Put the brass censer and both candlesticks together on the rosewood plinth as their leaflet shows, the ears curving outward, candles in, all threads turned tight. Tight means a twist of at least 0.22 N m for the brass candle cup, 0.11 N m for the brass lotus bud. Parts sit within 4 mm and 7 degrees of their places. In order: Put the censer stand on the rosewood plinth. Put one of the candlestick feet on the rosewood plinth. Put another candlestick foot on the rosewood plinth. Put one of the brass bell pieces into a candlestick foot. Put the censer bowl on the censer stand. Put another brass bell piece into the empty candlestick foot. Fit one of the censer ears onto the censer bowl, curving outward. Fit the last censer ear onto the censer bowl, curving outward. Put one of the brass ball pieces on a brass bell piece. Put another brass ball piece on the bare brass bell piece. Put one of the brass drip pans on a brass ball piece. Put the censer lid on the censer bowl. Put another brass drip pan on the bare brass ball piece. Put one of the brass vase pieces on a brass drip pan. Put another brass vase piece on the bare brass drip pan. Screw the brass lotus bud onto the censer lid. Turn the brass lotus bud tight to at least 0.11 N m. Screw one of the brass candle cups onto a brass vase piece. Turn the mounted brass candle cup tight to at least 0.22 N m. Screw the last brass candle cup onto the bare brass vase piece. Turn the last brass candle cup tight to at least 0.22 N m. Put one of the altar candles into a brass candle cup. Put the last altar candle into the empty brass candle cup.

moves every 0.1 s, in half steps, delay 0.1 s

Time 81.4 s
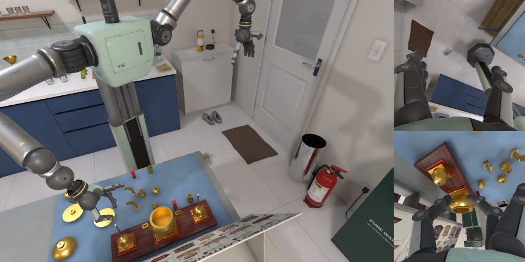C539 R417679362544590504496498600028t500476645i523602630m500521646r477603629e330571388 L563593526500600500431500427126t500576645i523426647m500426647r477426647e508504578

R499530592501476506500t500503499i500502499m500495499r500499501
R498528597501476506500t500509497i500500499m500485495r500497502e513506493
R497528595501476504500t500501500i500503497m500499500r500501499e520504490
R499528592501476504500t500505499i500499500m500494498r500500499
R498528588501478506500t500498502i500503498m500507503r500503498
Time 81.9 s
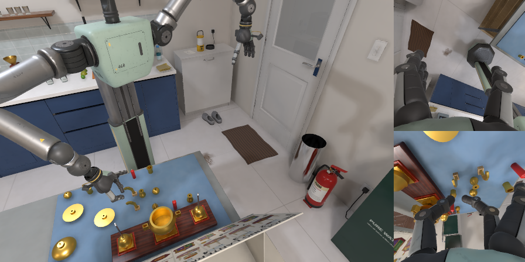C539 R417687388537592514474496596013t500482644i523600631m500513644r477601631e333573386 L563593526500600500431500427126t500576645i523426647m500426647r477426647e508504578

R498524576499482504500t500498501
R497518556498486502500
R498508531500492502500
hold
hold
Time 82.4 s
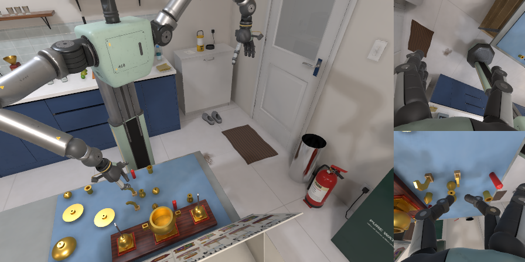C539 R416692403532593518462495592020t500481645i523603629m500518647r477603629e337575385 L563593526500600500431500427126t500576645i523426647m500426647r477426647e508504578

hold
hold
hold
R500500500
hold
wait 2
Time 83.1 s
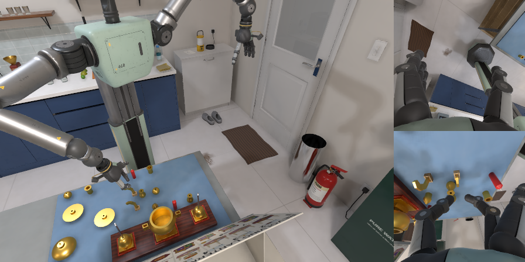C539 R417692402532593518462495592020t500481645i523603629m500518647r477603629e337575385 L563593526500600500431500427126t500576645i523426647m500426647r477426647e508504578

R496516499500498500500
R495532497
R496540499500498500500e512528500
R496538501e514526499
R496532501
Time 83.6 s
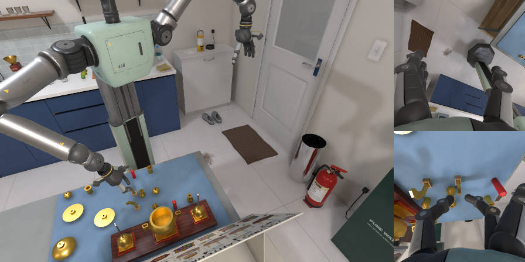C539 R416699402532593519460495592020t500480645i523603629m500518647r477603629e339578384 L563593526500600500431500427126t500576645i523426647m500426647r477426647e508504578

R500520498
R498510502
hold
hold
hold
Rt500501500m500498500
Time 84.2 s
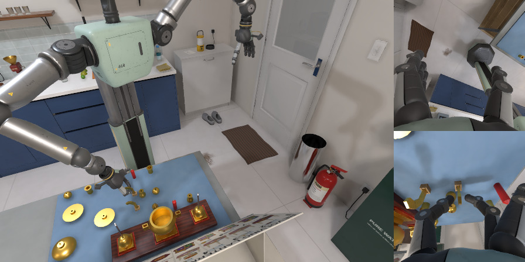C539 R416704402532593519460495592020t500480645i523603629m500518647r477603629e341581384 L563593526500600500431500427126t500576645i523426647m500426647r477426647e508504578

Rt500504500m500495500
R498498500m500495500
R498498500500498500500t500504500m500495500
Rt500504500m500495500
Rt500504500m500495500
Rt500504501m500495500
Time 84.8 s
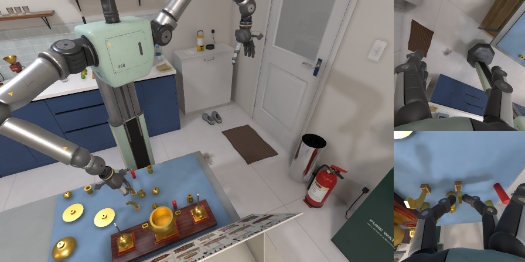C539 R416703402532593519460495591008t500485645i523603629m500511647r477603629e341581384 L563593526500600500431500427126t500576645i523426647m500426647r477426647e508504578

Rt500504501m500494500
Rt500505500m500495500
R498496502t500504498i500499501m500493497r500499501
R498482502t500508495i500496503m500486492r500495504
R498464502t500512493i500493506m500480488r500494505
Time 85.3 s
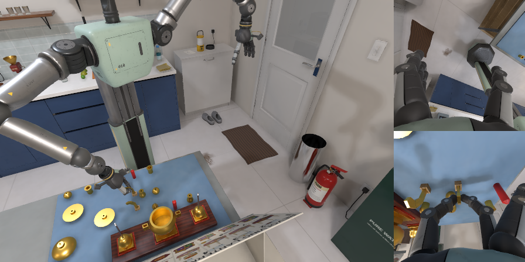C539 R416703402531593519460495591002t500488645i523602630m500508647r477602629e340580384 L563593526500600500431500427126t500576645i523426647m500426647r477426647e508504578

R498452500i500494505m500482490r500494505
R498454500t500513495i500494505m500481491r500494505
R500470502500498500500t500512495i500494505r500494505
R500490502i500493505r500493505
Rm500481490r500493505
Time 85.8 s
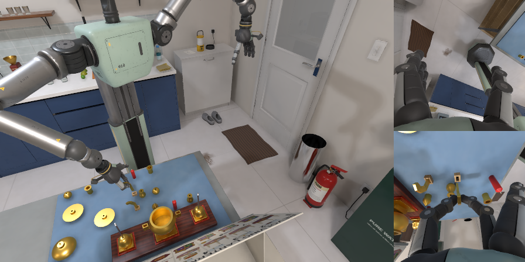C539 R416693402532593519459495591000t500489644i523593637m500507647r477594637e336576385 L563593526500600500431500427126t500576645i523426647m500426647r477426647e508504578

hold
R498494500i500497502r500497502
R498472500
R502446498r500501500
R512428479r500500499
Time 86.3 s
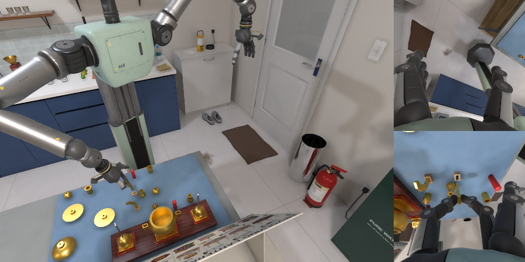C539 R416690401531593519459495591000t500489644i523588641m500507647r477587641e333574386 L563593526500600500431500427126t500576645i523426647m500426647r477426647e508504578

R526424458498500502500
R539446433499500506500
R549472414e565490470
R556486405501498506500e577490470
R554490407499498506500e580496473
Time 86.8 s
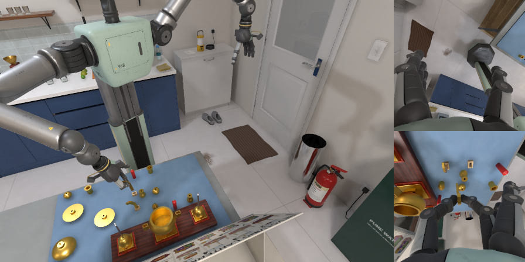C539 R424676388529594519459494591000t500489644i523587641m500507647r477583644e339571383 L563593526500600500431500427126t500576645i523426647m500426647r477426647e508504578

R554490407497500507500e587496476
R551490410497500507500e590496481
R551490410e594496482
R551492410499498504500
R543492422497498505500
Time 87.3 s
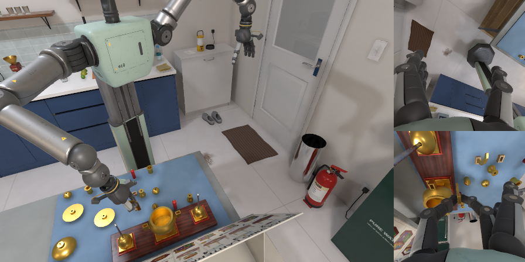C539 R440674360523595519458492591000t500489644i523587641m500507647r477583644e367569377 L563593526500600500431500427126t500576645i523426647m500426647r477426647e507504578

R533492442497500505500
R516496468
hold
hold
hold
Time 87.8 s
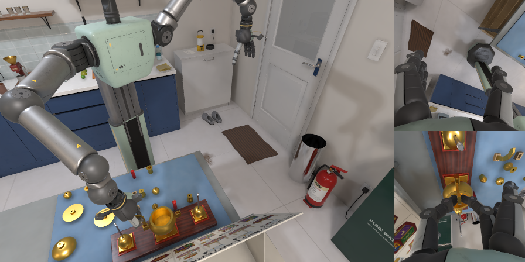C539 R446674349520596518458492590000t500489644i523587641m500507647r477583644e377570377 L563593526500600500431500427126t500576645i523426647m500426647r477426647e507504578

hold
hold
R500508502
R498516502
R496516503
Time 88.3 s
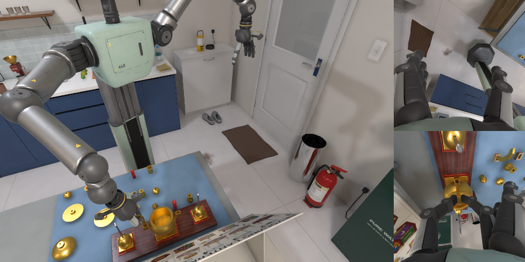C539 R446675349520596518458492590000t500489644i523587641m500507647r477583644e377571377 L563593526500600500431500427126t500576645i523426647m500426647r477426647e507504578

R498512502
R498512502
R498512502
hold
hold
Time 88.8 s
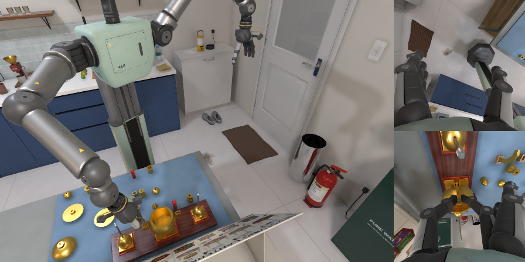C539 R446679349521596518458492590000t500489644i523587641m500507647r477583644e378573377 L563593526500600500431500427126t500576645i523426647m500426647r477426647e507504578

R498498502
hold
hold
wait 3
R496496503
hold
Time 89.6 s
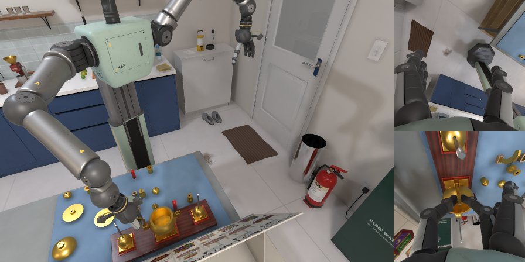C539 R446679349521596518458492590000t500489644i523587641m500507647r477583644e378572377 L563593526500600500431500427126t500576645i523426647m500426647r477426647e507504578

hold
hold
R498510502
R498520502
R498516502
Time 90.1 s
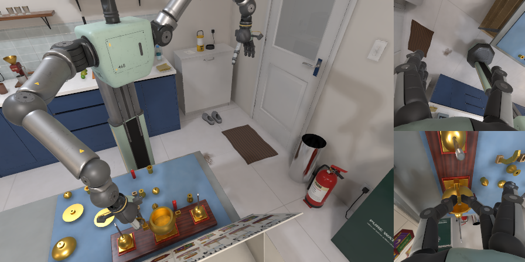C539 R446680350520596518458492590000t500489644i523587641m500507647r477583644e379574378 L563593526500600500431500427126t500576645i523426647m500426647r477426647e507504578

hold
hold
Rt500509496m500485493r500505497
Rt500503499m500495498r500502499
R498500500t500499500m500501500r500500501
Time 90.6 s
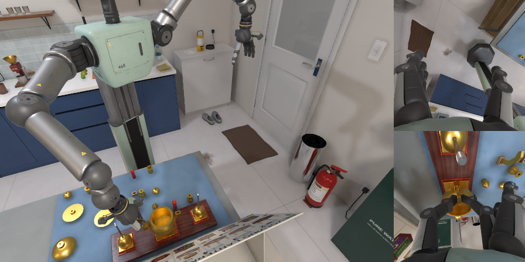C539 R446682350521596518458492591000t500489644i523587641m500507647r477583644e379574378 L563593526500600500431500427126t500576645i523426647m500426647r477426647e507504578

Rr500499500
Rt500499500
R498496502t500499500m500500499r500498501
R494480499500502500500t500496500i500504498m500504500r500503499
R491462496t500492500i500507495m500509500r500508496
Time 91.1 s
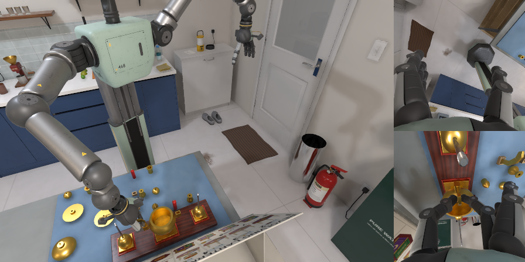C539 R446682350520596518458492590005t500487645i523587641m500509647r477582644e379574378 L563593526500600500431500427126t500576645i523426647m500426647r477426647e507504578

R491454494t500491500i500510492m500510500r500513492
R489454498t500495500m500506500r500514489
R483456516502500498500t500499500
R475466536i500505496r500507494
R465502556501502496500r500505496
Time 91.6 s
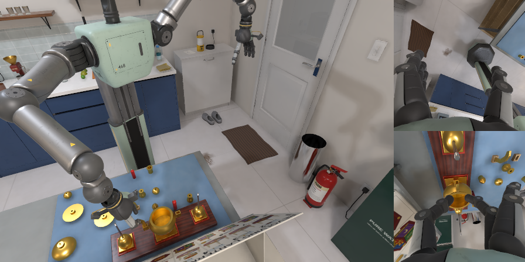C539 R443671350521596518459492591021t500479645i523593637m500518647r477594637e372568377 L563593526500600500431500427126t500576645i523426647m500426647r477426647e507504578

R456540573501502494500
R451560580500502492500i500505496r500504497
R454562581500502492500i500503497r500504497e437524513
R455560577502502491500i500504497r500504497e450520513
R455560577502502491500i500504497r500504496
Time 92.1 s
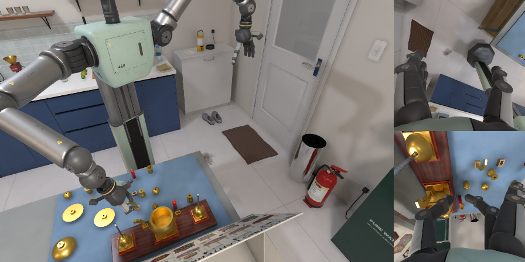C539 R431682370527595518460494592020t500480645i523595636m500518647r477598633e351573380 L563593526500600500431500427126t500576645i523426647m500426647r477426647e508504578

R461550565501502494500r500504496
R470538551501500496500i500504496
R483520528i500504496
R492506510500500498500
hold
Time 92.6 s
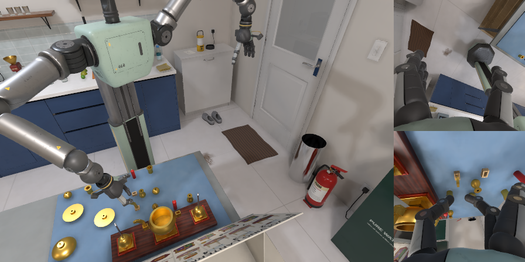C539 R424692382532593518461495592020t500480645i523598634m500518647r477602629e344577382 L563593526500600500431500427126t500576645i523426647m500426647r477426647e508504578

hold
hold
hold
R500516502
R500532502
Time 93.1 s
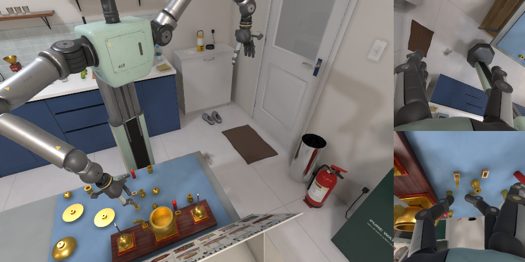C539 R424693382532593518461496592020t500480645i523598634m500518647r477602629e344577382 L563593526500600500431500427126t500576645i523426647m500426647r477426647e508504578

R500540502
R500538500
R498532500
R498520500
R498510502
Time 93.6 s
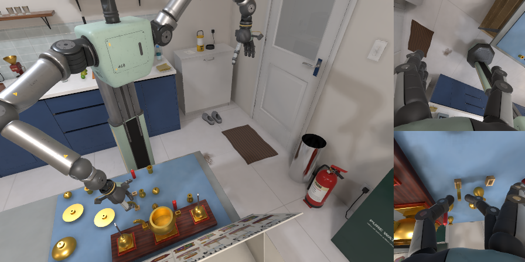C539 R424703382532593518461495592020t500480645i523598634m500518647r477602629e348582382 L563593526500600500431500427126t500576645i523426647m500426647r477426647e508504578

R498502502
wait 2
Rt500501500i500505496m500498500
R500498500500502500500t500505500m500495500
Rm500495500
Rt500505500m500495500
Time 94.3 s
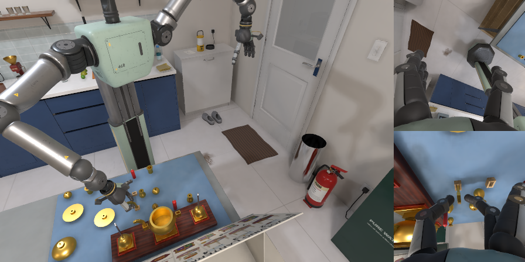C539 R424703382532593518461495592018t500481645i523600632m500517647r477602629e349582382 L563593526500600500431500427126t500576645i523426647m500426647r477426647e508504578

Rt500505500m500495500
R498498502500502500500t500505500m500495500
Rt500505500m500495500
Rt500505500m500494500
Rt500501499m500496498
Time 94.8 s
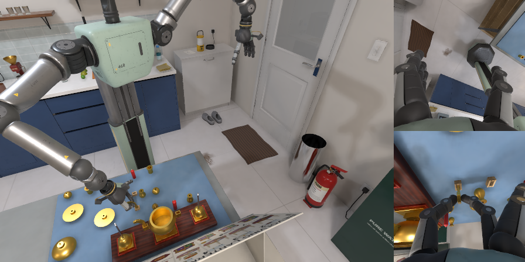C539 R424703382532593518463495593004t500488645i523602630m500510647r477602629e348582382 L563593526500600500431500427126t500576645i523426647m500426647r477426647e508504578

R498496502t500506497i500499501m500489494r500497503
R498482502t500510495i500496504m500483491r500495505
R498464500t500512494i500493506m500482490r500494505
R498452500t500512494i500492506m500482491r500494505
R498452502i500493505r500494505
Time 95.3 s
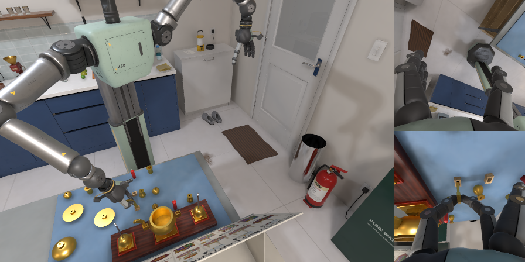C539 R424697382532593518463495593000t500490644i523596635m500508646r477597634e345579382 L563593526500600500431500427126t500576645i523426647m500426647r477426647e508504578

R498470502i500494504r500493505
Ri500493504r500493505e505492497
Ri500493504
Ri500493504r500495503
Ri500493504
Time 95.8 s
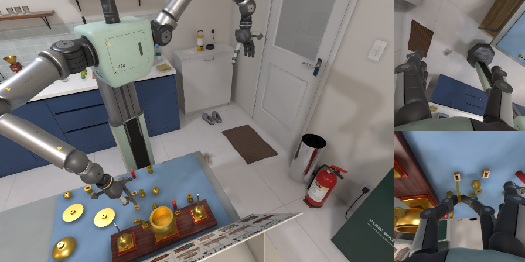C539 R424693382532593518462495593000t500490644i523585642m500508646r477588640e344577382 L563593526500600500431500427126t500576645i523426647m500426647r477426647e508504578

B502505499
Ri500496502r500497502 B505514496
B509524493
B512534491
B515543489
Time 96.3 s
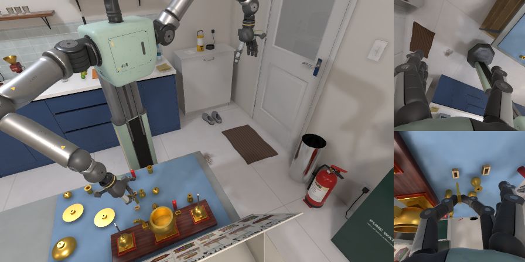C539 R428694385533593518464495593000t500490644i523580644m500508646r477584643e348577385 L568592526501600500430500429126t500576645i523426647m500426647r477426647e513504579

Ri500498500r500501499 B518549487
B520554485
B521559484
Rr500498501 B523562483
B524563483
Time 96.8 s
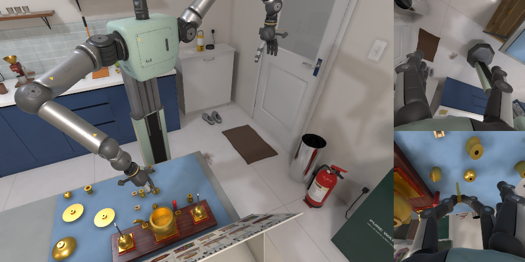C539 R452693399533593515469495595000t500490644i523578645m500508646r477585642e372577405 L601593532500600500426500433126t500576645i523426647m500426647r477426647e550504588

B523563483
B522561483
B521557484
B519552486
B517546488
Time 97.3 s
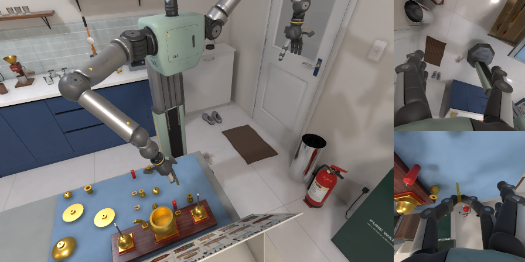C539 R476693411534593513475495597000t500490644i523578645m500508646r477583643e396577421 L633593535500600499422499438126t500576645i523426647m500426647r477426647e585504593

B514538490
B510529492
B507520494
B504510497
hold
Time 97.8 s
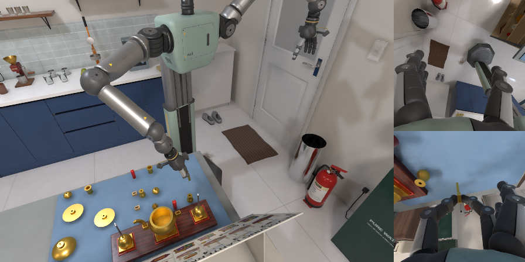C539 R487693416534593512478495597000t500490644i523578645m500508646r477583643e407577428 L647593535500600499420499440126t500576645i523426647m500426647r477426647e600504595

hold
hold
hold
hold
hold
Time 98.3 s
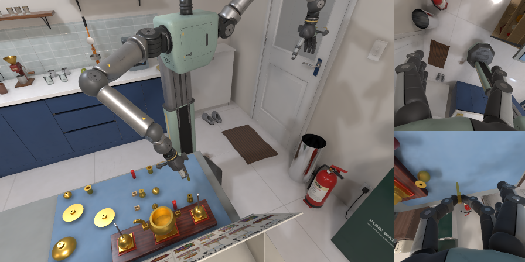C539 R485693415535593512478495597000t500490644i523578645m500508646r477583643e407577428 L645593534500600500420500440126t500576645i523426647m500426647r477426647e600504595

hold
hold
hold
R498472500
R500444498500506500500
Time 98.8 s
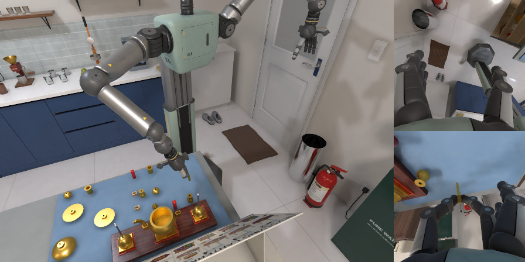C539 R486693415534593512478495597000t500490644i523578645m500508646r477583643e407577428 L646593535500600500420500440126t500576645i523426647m500426647r477426647e600504595

R499424486500526500500
R495422477500548502500
R493436469501562504500
R494454460503570504500
R493472458502572502500
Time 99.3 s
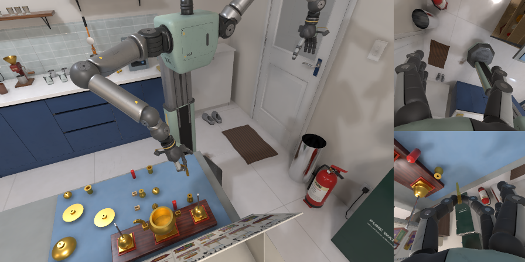C539 R485674408535594497523494597000t500490644i523578645m500508646r477583643e398571433 L646593535500600499420500440126t500576645i523426647m500426647r477426647e600504595

R495480458502572502500
R496482460503572504500e514494489
R496480460502574502500e519490486
R496480460502574502500
R496482460502574502500
